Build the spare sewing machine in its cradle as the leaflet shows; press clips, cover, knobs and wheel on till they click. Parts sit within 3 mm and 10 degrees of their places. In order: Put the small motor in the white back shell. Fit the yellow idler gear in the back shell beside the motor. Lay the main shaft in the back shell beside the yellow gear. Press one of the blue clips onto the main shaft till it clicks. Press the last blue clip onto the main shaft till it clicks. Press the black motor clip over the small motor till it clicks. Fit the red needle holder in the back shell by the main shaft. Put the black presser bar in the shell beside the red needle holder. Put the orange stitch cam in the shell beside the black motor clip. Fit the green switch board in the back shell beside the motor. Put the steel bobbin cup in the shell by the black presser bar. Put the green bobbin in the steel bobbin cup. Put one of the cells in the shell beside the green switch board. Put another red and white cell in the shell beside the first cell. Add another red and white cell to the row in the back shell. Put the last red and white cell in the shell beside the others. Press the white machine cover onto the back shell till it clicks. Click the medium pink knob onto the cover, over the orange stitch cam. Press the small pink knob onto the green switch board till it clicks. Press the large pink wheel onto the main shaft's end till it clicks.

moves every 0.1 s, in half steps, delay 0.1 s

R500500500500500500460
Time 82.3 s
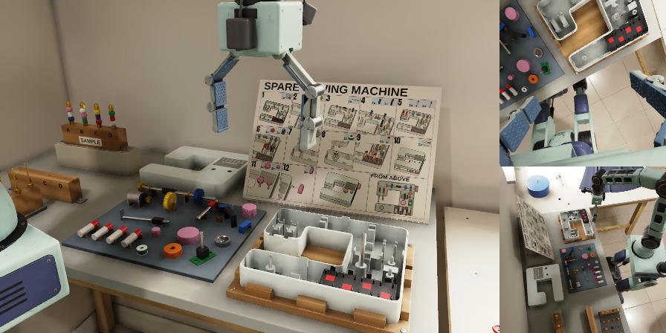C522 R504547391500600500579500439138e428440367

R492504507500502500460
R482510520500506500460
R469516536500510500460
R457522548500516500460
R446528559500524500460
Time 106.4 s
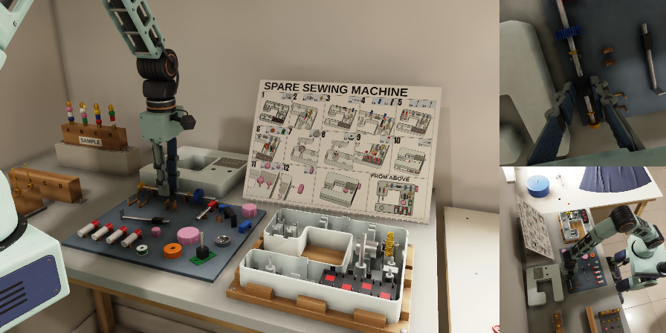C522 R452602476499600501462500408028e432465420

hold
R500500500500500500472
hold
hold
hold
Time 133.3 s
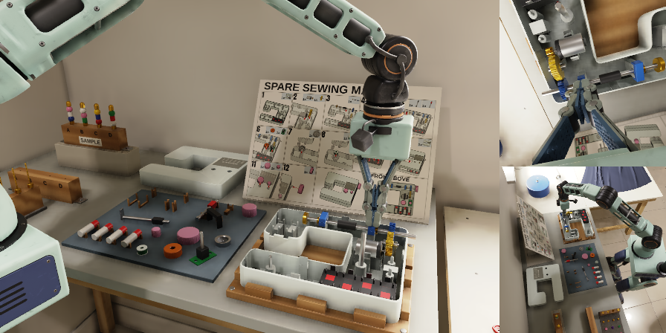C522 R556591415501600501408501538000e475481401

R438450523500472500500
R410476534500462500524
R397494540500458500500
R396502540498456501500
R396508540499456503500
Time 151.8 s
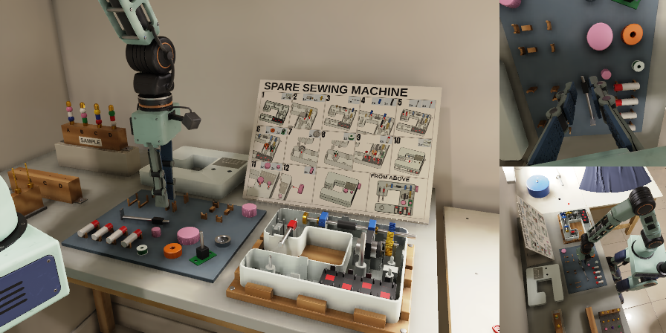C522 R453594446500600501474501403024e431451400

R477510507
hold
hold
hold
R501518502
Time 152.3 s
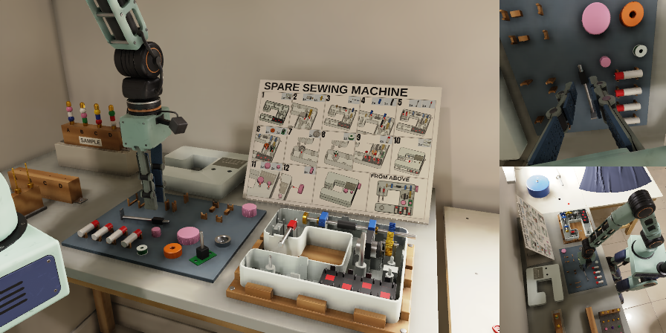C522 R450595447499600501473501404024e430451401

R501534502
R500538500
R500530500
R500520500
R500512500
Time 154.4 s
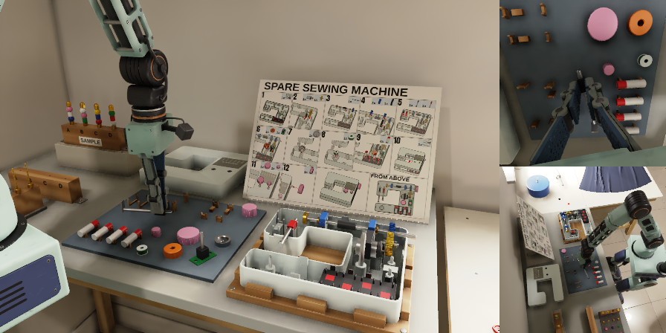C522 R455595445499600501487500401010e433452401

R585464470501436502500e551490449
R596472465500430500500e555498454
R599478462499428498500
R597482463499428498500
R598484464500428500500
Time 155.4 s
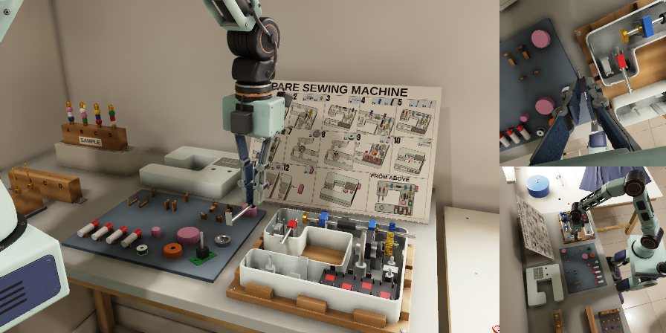C522 R506585426498600499590502455010e460456381

R549504482499486498500
R525504492500494500500
hold
R500500500
R500500500499500498500
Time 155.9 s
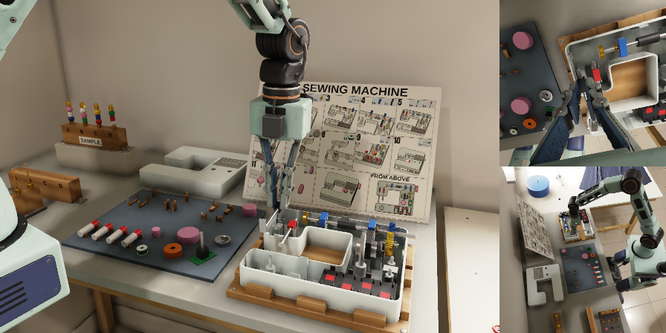C522 R513586423498600499592502462010e464458379

hold
R498502501498500501500
R500514500485500506500
R501528502472502511500
R502532506472502511500
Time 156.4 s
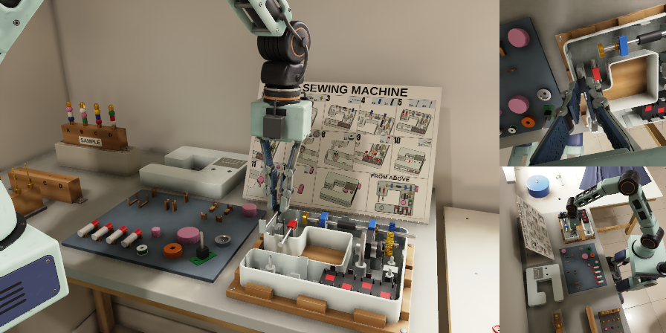C522 R513589423493599488592502461010e467463385

R502524504480500508500
R502512504491500504500
R502504504500500500500
R500504500515500494500
R497508497528500489500
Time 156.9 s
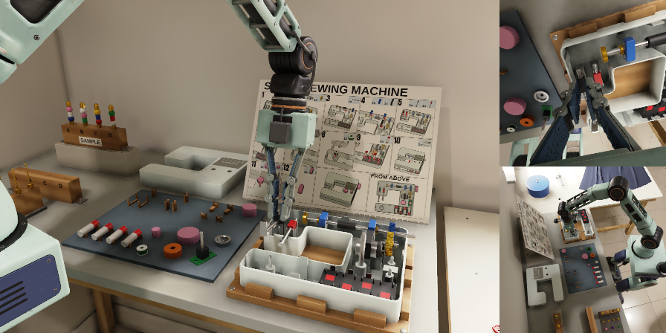C522 R514593424491598483592501461010e470467389

R498508494528500489500
R498508496519500492500
R497506499509500496500
R499502498504500498500
hold
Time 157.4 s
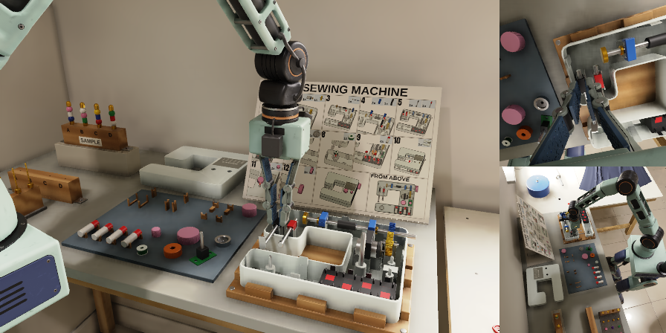C522 R513594423498600499592501461011e468462382

hold
R500502500498500501510
R500502500498500501506
R500502500500500500500
hold
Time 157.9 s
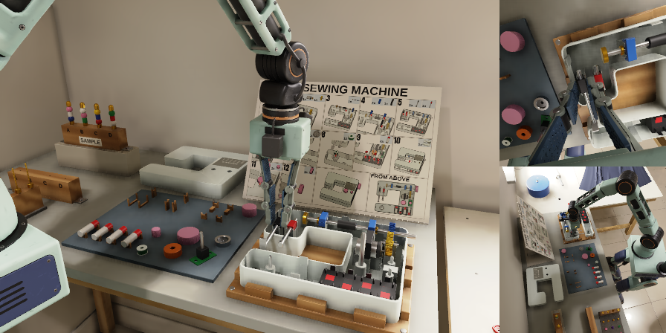C522 R513594423498600499592501461017e468462382

hold
hold
R500482500
R497462499
R487446499
R469442498
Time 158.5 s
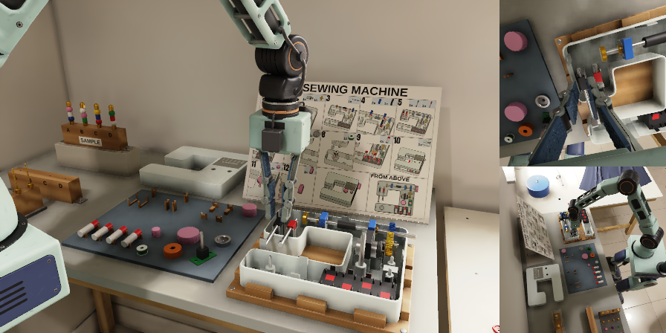C522 R513589423498600499592501461017e464458380

R439460494
R409488490500500500529
R397506490
R397512490
R397516490
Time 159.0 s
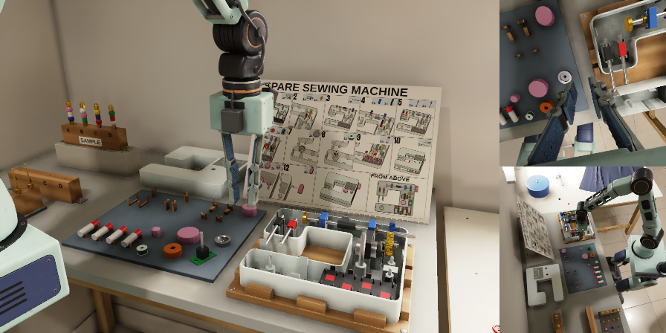C522 R491583421499600499592501461035e448448377

R396520489
R406526487
R417534486
R443538487
R468536489
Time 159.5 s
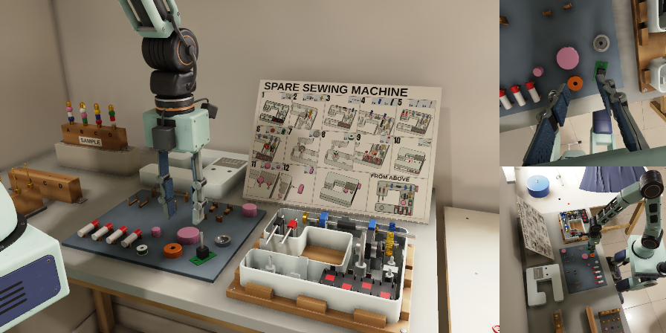C522 R465591417499600499592500461046e441446379

R487522495501498502500
R496508500
hold
hold
R500516500
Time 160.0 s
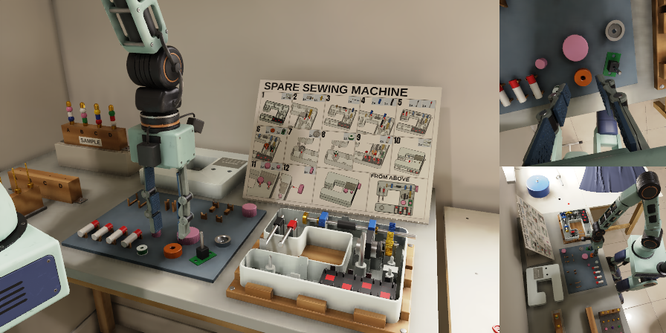C522 R463594417498600499592501462046e442447381

R498534501
R498538501
R498530501
R499520498
R499512498
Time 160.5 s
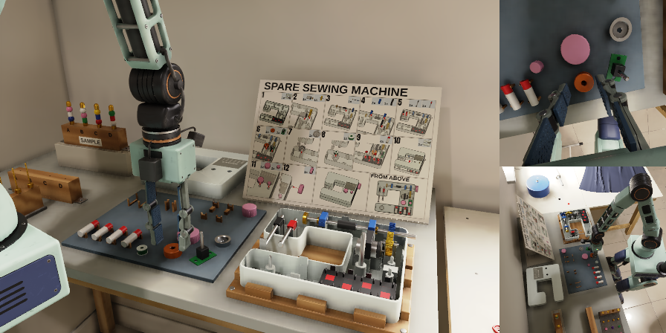C522 R463602417498600499592501462046e447451387

R500506500
hold
hold
R500500500500500500479
hold
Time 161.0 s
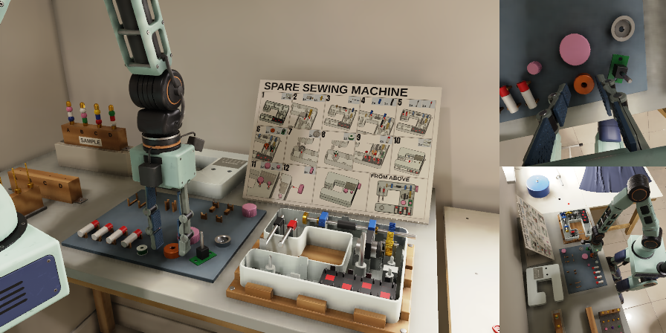C522 R463603417498600499592501462045e448451388

hold
hold
hold
hold
hold
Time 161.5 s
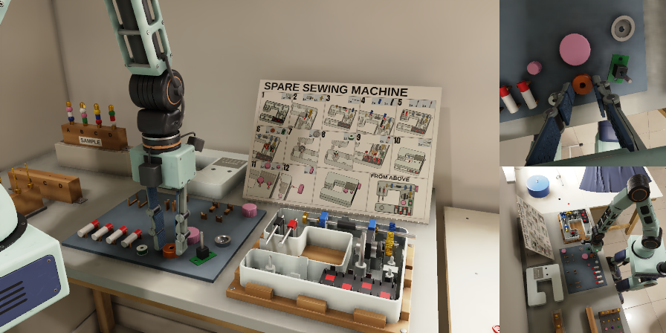C522 R463603417498600499592501462032e448451388

R500500500500500500490
hold
hold
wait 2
R502486499e500494483
R502470499
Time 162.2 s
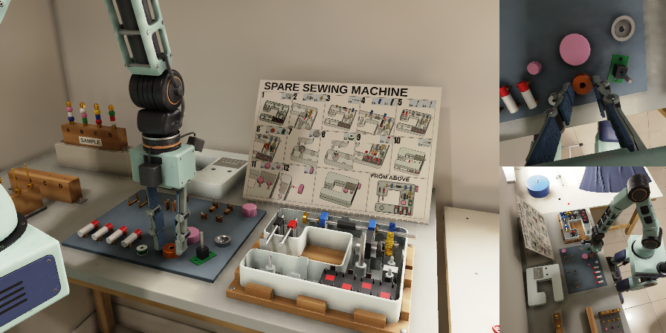C522 R463602417498600499592501462032e448451386

R508450499
R518436497
R542430492
R565434484
R586450478
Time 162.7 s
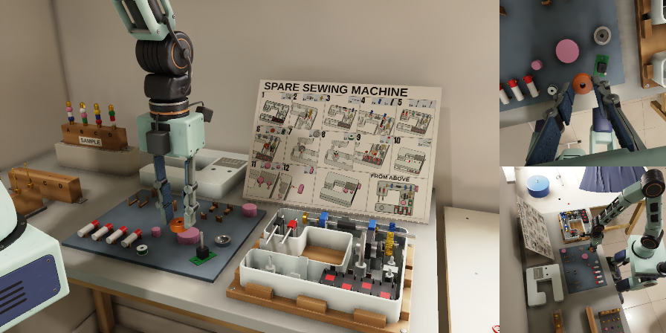C522 R471585415498600500592501462032e440444374

R598466471
R601480467
R606484468
R604486468
R601486467
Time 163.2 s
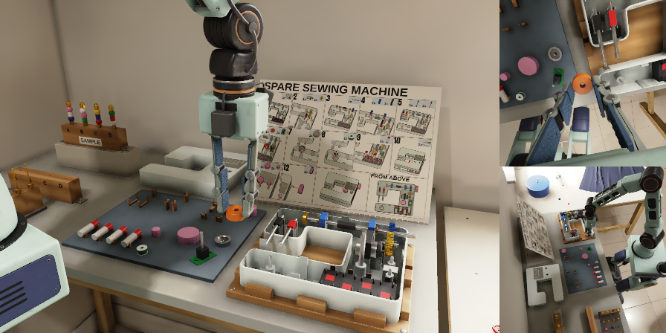C522 R502578405497600500592502462032e449447369

R601484467
R603484467
R603486467
R601486467
R599490468
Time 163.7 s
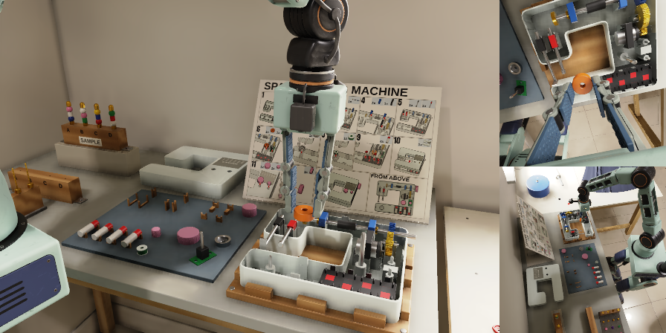C522 R527575397497600500592502462032e463455366

R592494471
R571504478e543534489
R546512486e531528492
R523510493e516514498
Re504502500
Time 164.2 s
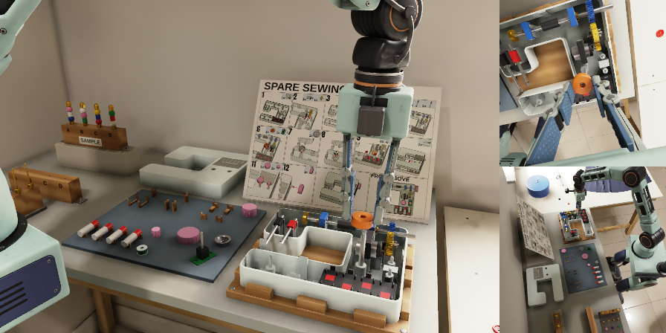C522 R544576391498600500592502462032e473463364

hold
hold
R500510500498500501500
R500520500
R500520500
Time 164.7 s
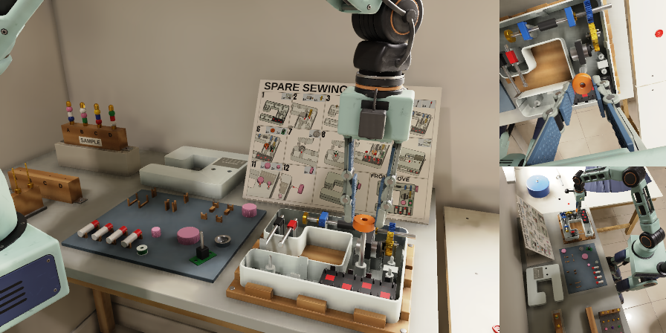C522 R544578391498600499592502462032e474464365

R500516500
R500524500
R500536500
R498546501
R497548499
